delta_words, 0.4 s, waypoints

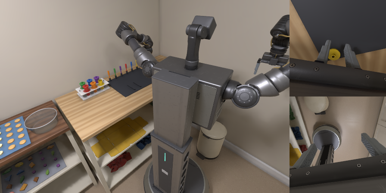R 686 482 811, 0 100 0, 78 0 -63, 110. L -13 678 1314, -1 100 -1, -21 1 98, 34. Base. Camera 754, -4 59 81, 100 7 0

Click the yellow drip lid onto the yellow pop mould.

R right 0 tipaway 0 L right 62 down 20 away 13 tipaway 0 B500500500
